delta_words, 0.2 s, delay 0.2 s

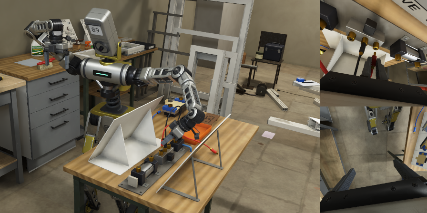R -512 495 1745, 0 100 0, 94 0 -33, 110. L 75 741 1426, -62 76 17, -26 0 -97, 13. Base. Camera 865, 3 37 93, 100 -7 0

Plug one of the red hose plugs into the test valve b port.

R right 0 L down 2 tipaway 0 close 13 B500500500
